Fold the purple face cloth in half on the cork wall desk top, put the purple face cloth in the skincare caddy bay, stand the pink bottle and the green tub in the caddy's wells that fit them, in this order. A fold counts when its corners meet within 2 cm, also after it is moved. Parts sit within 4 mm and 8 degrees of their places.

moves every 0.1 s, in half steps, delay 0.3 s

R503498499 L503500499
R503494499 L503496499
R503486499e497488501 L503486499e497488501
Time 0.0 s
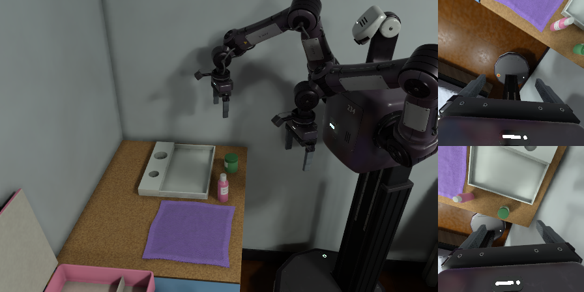C533 R503677587500600500470500595110e567574553 L562671495500600500470500595110e609574438

R503472499e494474501 L503472499e497472501
R503460499e494464501 L503460499e497462501
R503452499e499460502 L503452499e502460501
R503450499e502460501 L503450499e502460501
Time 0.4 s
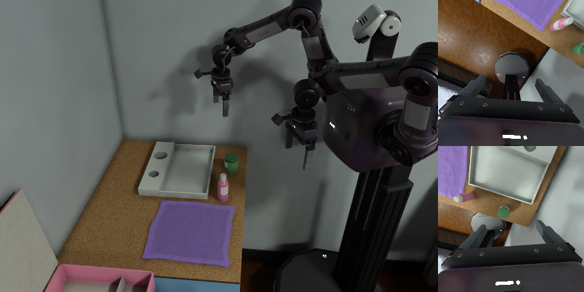C533 R502675587500600500470500595110e567573553 L562668495500600500470500595110e609573438

R503456499e499462502 L503456499e500460500
R503460499e496462502 L503460499e497462501
R503460499e496462502 L503462499e497462501
R503458499e497462501 L503460499e497460501
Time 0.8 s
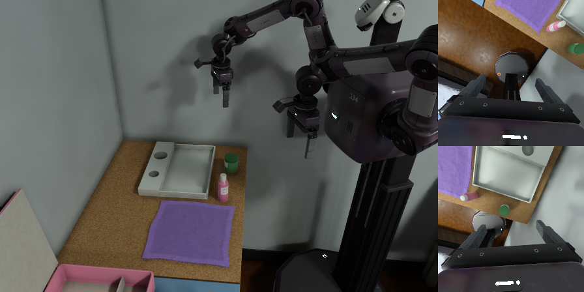C533 R503665587500600500470500595110e568564553 L562658495500600500470500595110e610564438

R503458499e496462500 L503460499e497460501
R503460499e494462501 L504460500e496460502
R503462499e494462501 L504462500e494460501
R504460500e494462501 L503462499e494460501
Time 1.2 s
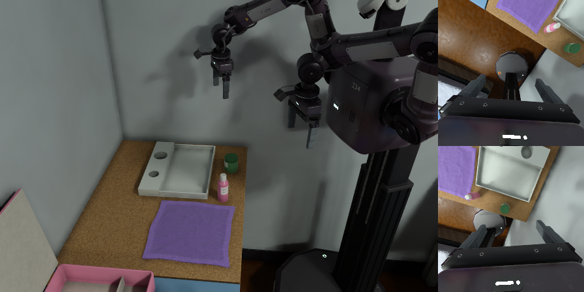C533 R502656587500600500470500595110e568555553 L562649495500600500470500595110e610555437

R504458500e497460501 L503460499e497460501
R503458499e496462502 L503458499e497460501
R503462499e494462501 L503462499e496462502
R503470499e490466501 L503470499e492462502
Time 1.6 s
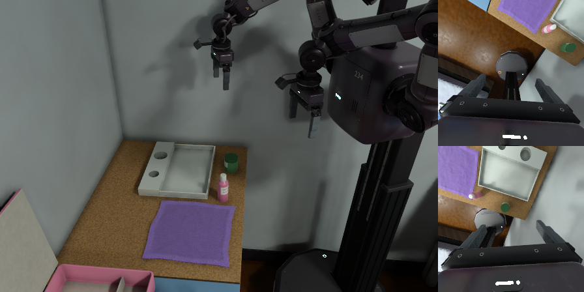C533 R503647587500600500470500595110e568546553 L562640495500600500470500595110e610546438

R503482499e490478501 L503484499e490474501
hold
hold
hold
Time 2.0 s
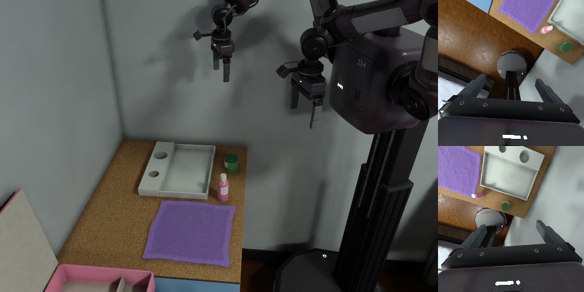C533 R503640587500600500470500595110e567537553 L562633495500600500470500595110e610537438

hold
hold
R489508495503488502460 L501502498502498501460
R467522492507474504460 L498510499506496501460
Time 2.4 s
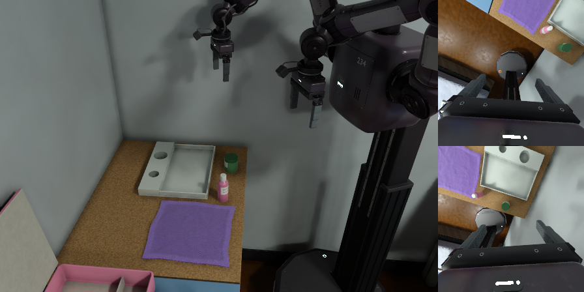C533 R502640587500600500470500595110e567536553 L562633495500600500470500595110e609536438

R446536485510458506460 L494520499511494502460
R428548479514446508500 L489524498513492501500
R420554477516438512500 L489526498515490502460
R419554479516436512460 L492528498515490502460
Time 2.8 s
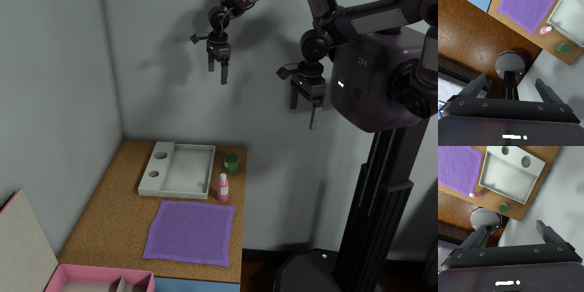C533 R497643587498600503457496590110e564538552 L561635495499600503468497595109e609537436

R419552479516436512460 L494528499515490502460
R419552479518434513460 L493526500514490504467
R418554478518434513500 L490526501514490504500
R416554476516436512500 L490526501515490502500
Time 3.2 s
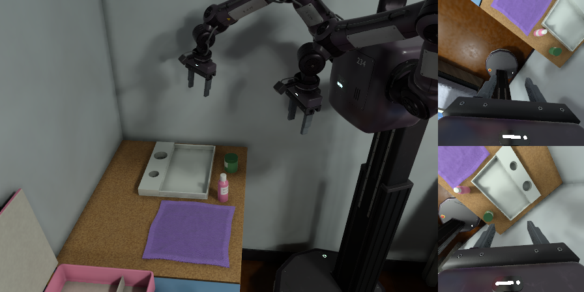C533 R479656582487599512421483559070e552550545 L558641495498599514461486591056e606542430

R416554476516436512500 L489528498515490502500
R416554476516434512500 L489528498515490502500
R416552476516434512500 L491526499515490502500
R416552476516434512500 L490526501515490502500
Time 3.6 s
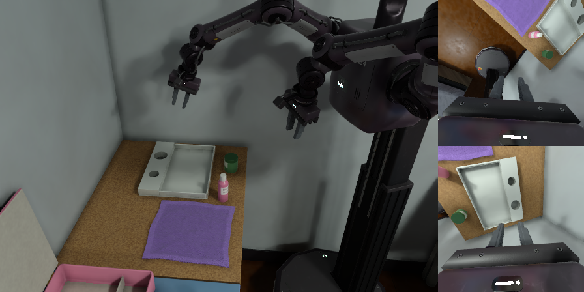C533 R460668576473595514405471511030e543564540 L555647495494597525454475585030e604548423

R417552475516434512500 L490526501515490502500
R417552475516436512500 L490526501514490504500e496528479
R419550476516438512500e466598547 L491526499514490504500e497526482
R426546478516442512500e468600563 L491524499513492501500e495530481
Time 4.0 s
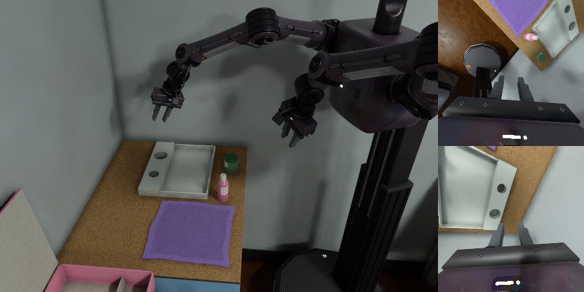C533 R441681570459591508415466460030e534581542 L553654495491593536448465578030e602555417

R443538482511452509500e476584570 L493518500511494502500e494532480
R461522490507468507500 L496512500506494501500e494528482
R484508495504484505500
R500498500 L504500500502500501500
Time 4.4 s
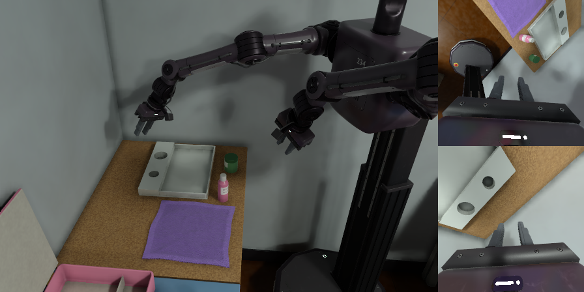C533 R423693565452587498445467423030e527600551 L550660494486589544444456570030e602561412

hold
hold
L501498498
hold
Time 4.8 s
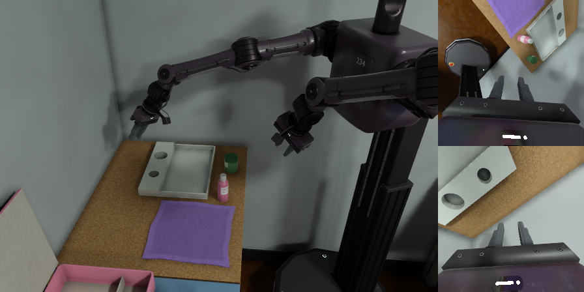C533 R419696564450586495454468417030e525608559 L549661495485587546443454568030e602565409

R506498501
R511496502
hold
hold
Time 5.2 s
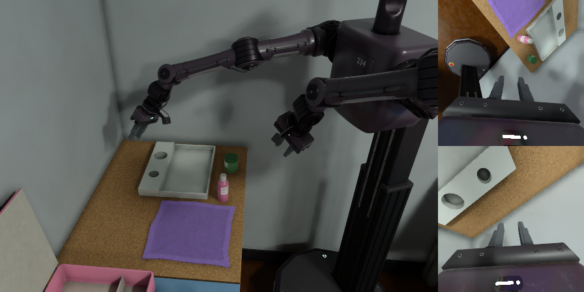C533 R419695564450586495454468417030e525608559 L549661494485587546443454568030e602565409

hold
hold
hold
L502500504500498500500
L501502506501496498500
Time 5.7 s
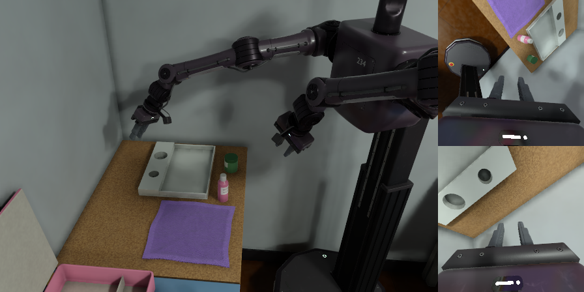C533 R420695564450586495454468417030e525607558 L549661494485587546443454568030e602565409

L501504510503494499500
L498504515506490499500e486518496
L496506521508488498500e483526494
L494508525508484498500e479530496
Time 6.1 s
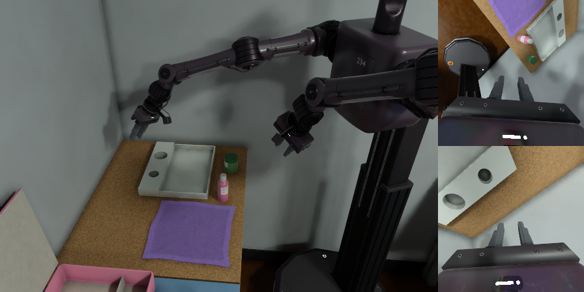C533 R420695564450586495454468417030e525607558 L549661495485587547441454567030e602565409

L496508530509482496500e476534497
R504496500 L496508533512480496500e477538495
L494508536515476495500e477540495
L492506540518472494500e477544495
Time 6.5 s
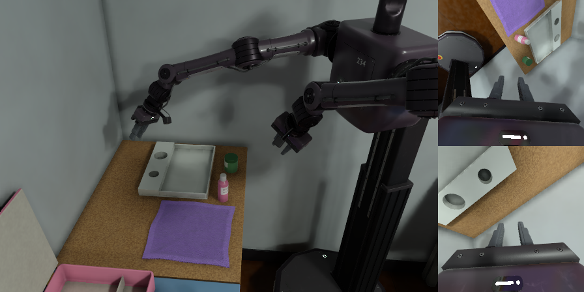C533 R420695564450586495454468417030e525607558 L548663500481585550434452557030e598570409

L491506541520468494500e478548498
L489504540521466492500e480560495
L488500542523462489500e482564496
L487500541526458488500e482566498
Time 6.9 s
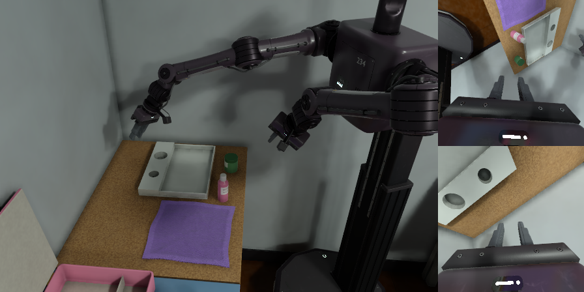C533 R420695564450586495454468417030e525607558 L545665509474579555422449537030e593578408

L486498538529456487500e490572496
L485496533530454486500e494576499
L483496527532452482500e498576499
L482494522535448481500e503576502
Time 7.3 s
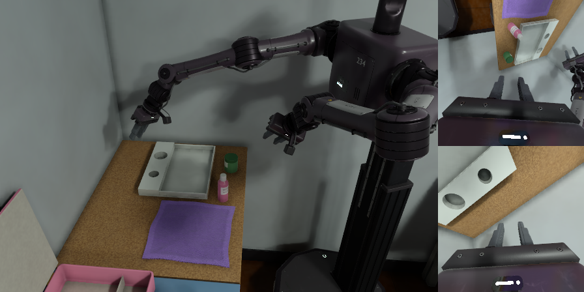C533 R419695564450586495454468417030e525607558 L542666518463571560412453502030e589592407

R506496499 L480496514536446480500e509578508
L481500505535444477500e515580507
L480502495535442477500e520580510
L481504486535440477500e524576510
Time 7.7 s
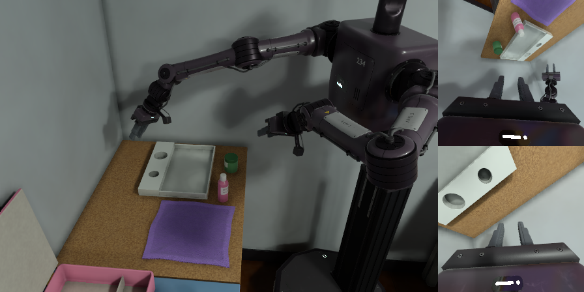C533 R419695564450586495454468417030e525607558 L537665523449562560414472457030e588608408

L481510477536440475500e532574513
L484514469535438474500e535572512
L489520460534438476500e541566513
L495526455531438477500e543560515
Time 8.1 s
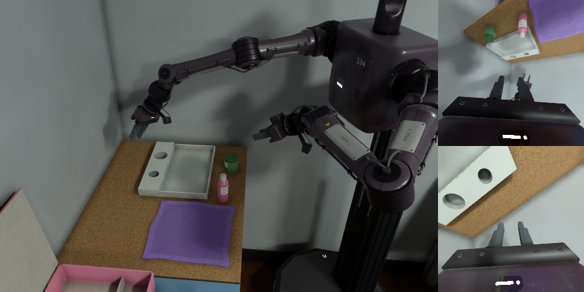C533 R420695564450586495454468417030e525607558 L532666522435558550441503420030e592626409

L499532448528438477500e544556516
L506534445525440478500e546552517
L512538442525440478500e548546518
L518538443521442480500
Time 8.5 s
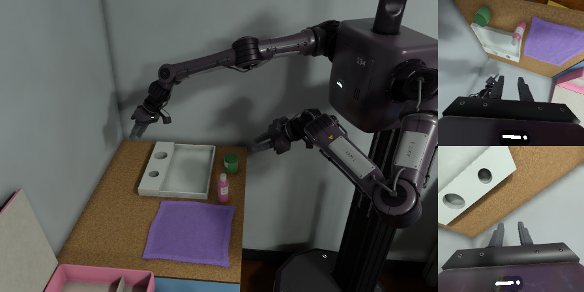C533 R420695564450586495454468417030e525607558 L530671512427561531488533406030e602641412

L524540442519446481500
L527540444515448483500
L531538446512452484500
L533536450509456485500
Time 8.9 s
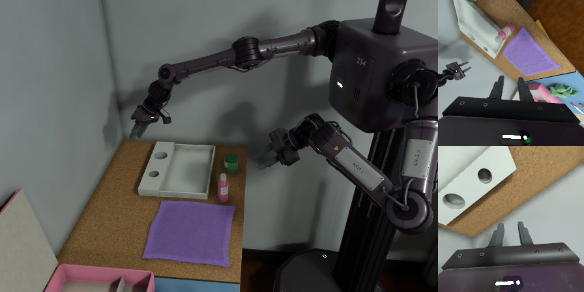C533 R420695564450586495454468417030e525607558 L532680500429569510535548419030e612651416

L536532456506460487500e535524519
L533528462505464489500e529518518
L530524467505470491500e529516518
L527520472502474492500e525512513
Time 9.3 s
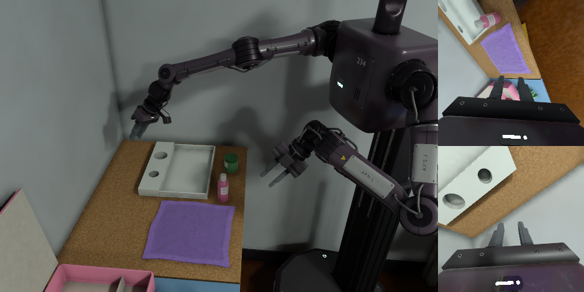C533 R420695564450586495454468417030e525607558 L539689488438578492567548443030e623657419

L523516479501480494500e519510512
L519512484500486496500
L512506491501492498500
L508502495500496500500
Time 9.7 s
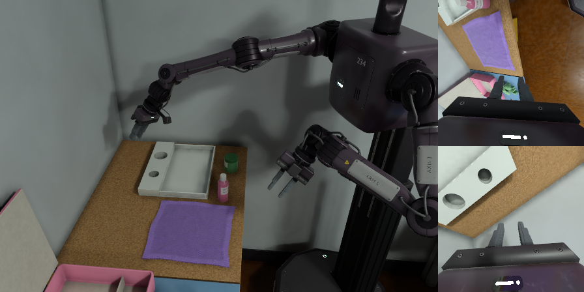C533 R420695564450586495454468417030e525607558 L545694481446582482581544461030e629659421

hold
hold
hold
hold
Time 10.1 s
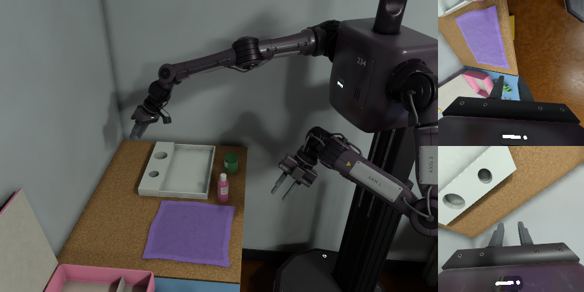C533 R420695564450586495454468417030e525607558 L547695479448583479583543466030e631660421

hold
L503498502
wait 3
R504498500500498500500
R504498505502496501500
R506498513506496501500
R505498519509492501500
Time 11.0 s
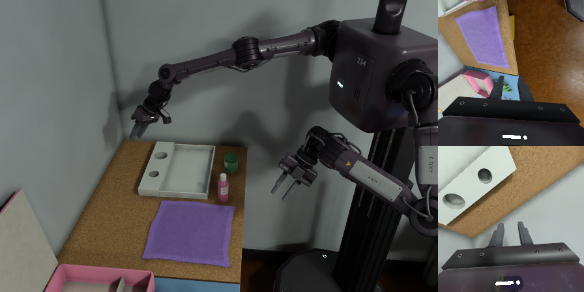C533 R420695564450586495454468417030e525607558 L547695479448583479583543465030e631660421

R502498527512488503500
R503498537517486503500
R504496540520482503500
R502494546522478502500e498522515
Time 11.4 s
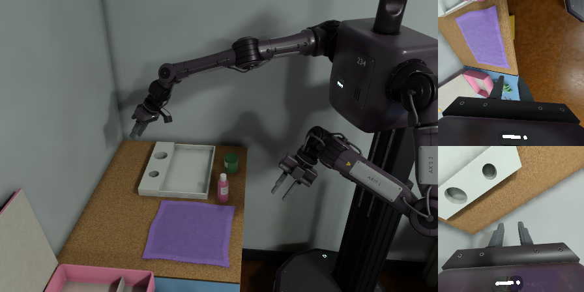C533 R419695567449586496459472413030e525608559 L547695479448583479583543465030e631660421

R501494552527476502500e501526514
R503492553529474502500e500522512
R504488554532470498500e502520515
R505488557534466498500
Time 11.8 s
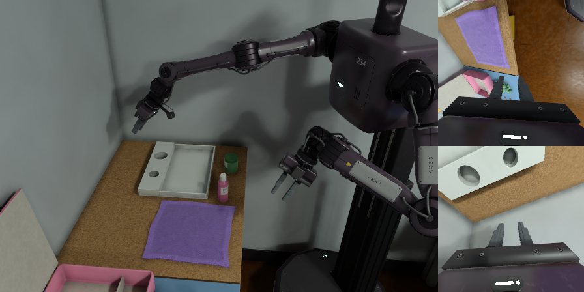C533 R419695577448585503473487405030e525610560 L547695479448583479583543465030e631660421

R505484557537464497500
R506482555540462496500e500520512
R506480551542460493500e499524516
R508480545542458488500e502524520
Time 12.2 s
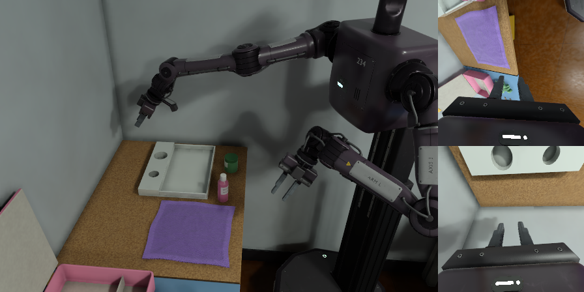C533 R419693590447584511497512401030e526614561 L547695479448583479583543465030e631660422

R508478540543458487500e504524517
R508478533544456485500e506522513
R509478527545454483500e503518511
R510478522545454481500e505516510
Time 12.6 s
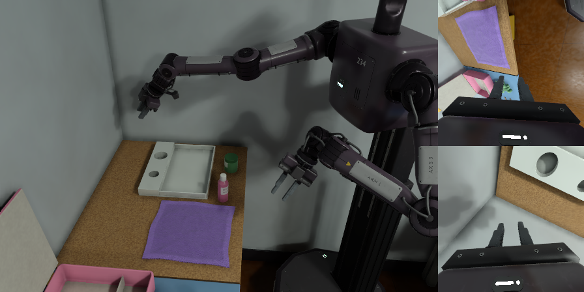C533 R419689601448582521530541414030e526619562 L547695479448583479583543465030e631660421

R509480515545454481500e504518509
R509482505543452480500e504522509
R504484490540450480500e509526505
R496490472539444482500e511530502
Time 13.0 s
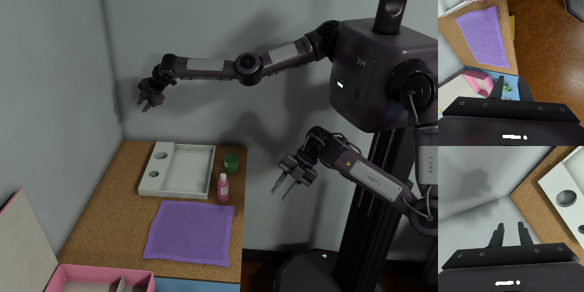C533 R420684607449580532562559449030e528624563 L547695479448583479583543465030e631660421

R491494445537436483500e514534497
R493500416532430482500e519540493
R497506386529422480500e524542491
R509516360525416478500e530544490
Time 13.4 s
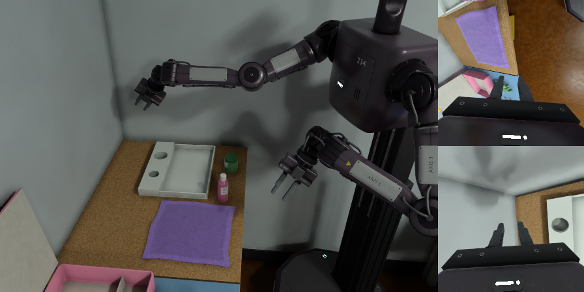C533 R419682602447578535583556499030e530631563 L547695479448583479583543465030e631660421

R527526345524414477500e533544488
R547532339522414476500e534544486
R567534342520416475500e534540486
R581536353520420475500e533534488
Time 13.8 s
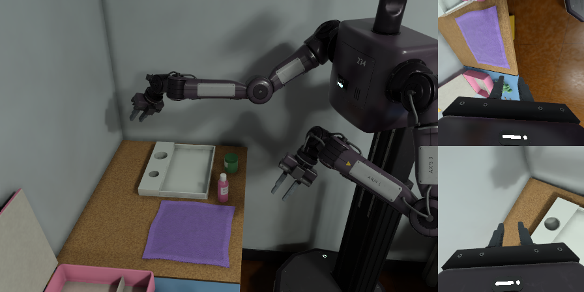C533 R419685575444581518572537559030e537641561 L547695479448583479583543465030e631660422

R591536368519426477500e533530488
R593532386516434477500e529524487
R589528405515442479500e525520490
R582524424513452482500
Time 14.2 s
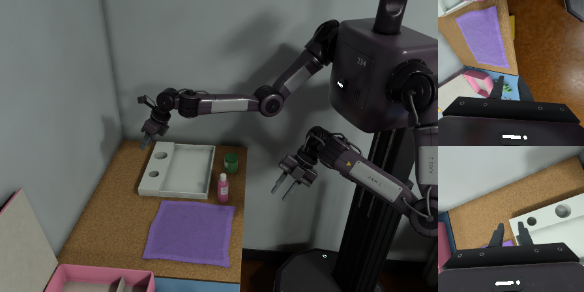C533 R435694541456590500526513596030e545652558 L547695479448583479583543465030e631660422

R572518441509460485500
R557512457507468488500
R543508472505478491500
R527504483503488495500
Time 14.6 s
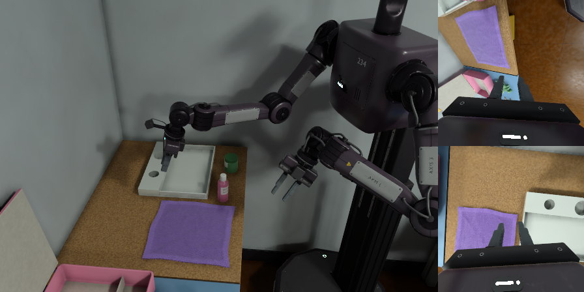C533 R454701521471596496484500599030e553658557 L547695479448583479583543465030e631660422

hold
hold
R502498501
hold
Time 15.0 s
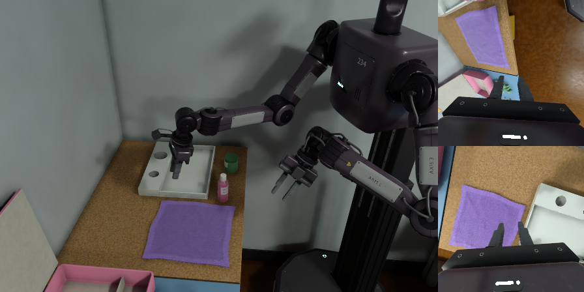C533 R462702515477597496470497595030e555660556 L547695479448583479583543465030e631660422

hold
R502498504500498500500
B501501498
B506504492
B515509482
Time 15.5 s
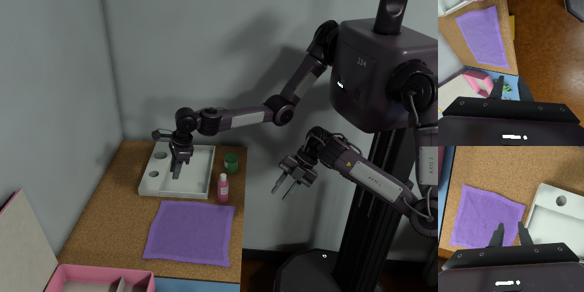C533 R462702515477597495470497595030e555660556 L547695479448583479583543465030e631660422

B524514472
B532518462
B538522455
B543525449
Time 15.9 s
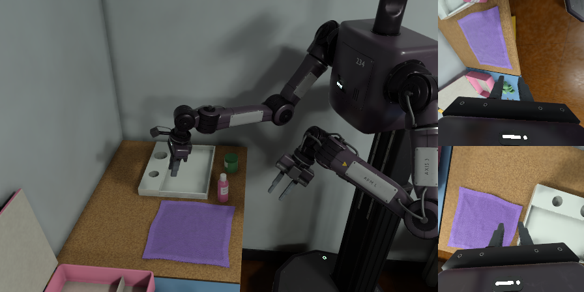C533 R459702519477597496473498596030e554659555 L543694479447583481582544462030e626660419

B546526445
B547526443
R503498502 B547526443
B546525445
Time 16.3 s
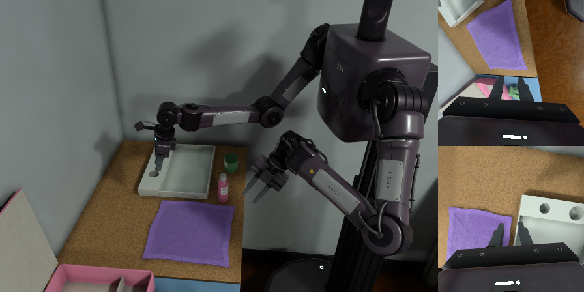C533 R444702528477597500487497599030e545659551 L521695477445583489575543451030e598660407

B542523449
B537521455
B531518462
B523514471
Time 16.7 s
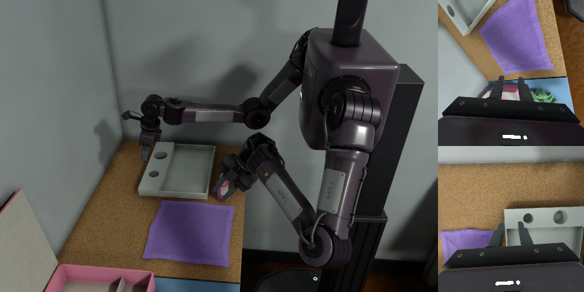C533 R430702544477597504505497600030e534660550 L497695480444583499566543438030e561660398

B515509481
B507504492
hold
hold
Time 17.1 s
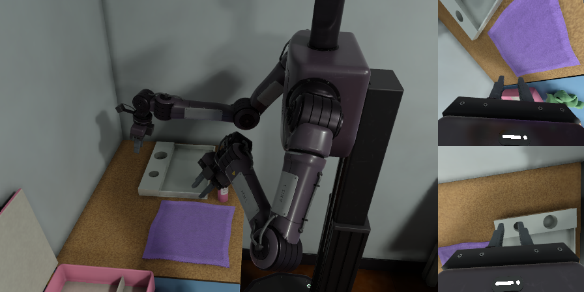C533 R423703555478597506516497599030e526660549 L483695484445583505559543432030e534660396

R521498485502490501500 L509506494501496498500 B500500499
R540502466502478501500 L511514486503492495500
R562504449503468502500 L516520477507488493500
R581502433505458503500 L523526470509484489500
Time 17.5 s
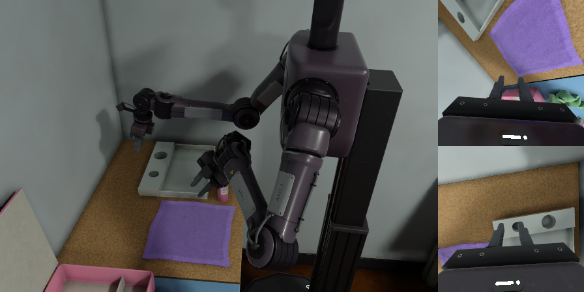C533 R424702556477597506515497599030e525660550 L483695485444583505558543431030e531660396

R595502422508452502500 L531528465510482487500
R599502420508450502500 L533528466509482489500
R598504421505450503500 L532530468507482488500
R597508423505450503500 L530530467508480486500
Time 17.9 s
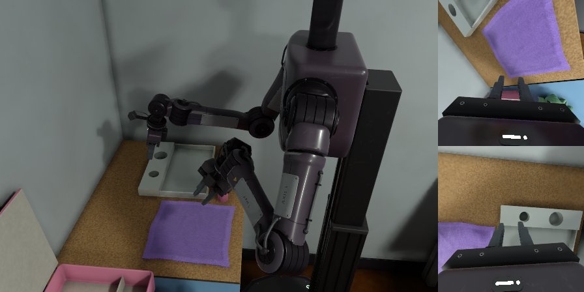C533 R439703543475597503488494599030e539668548 L487700479450587505568542440030e536659392

R600512430508448502500 L530532467510480487500
R606514438508446502500 L531532465510480487500
R612522451508446502500 L534532464511480486500
R617530466509444501500 L535534465511478486500
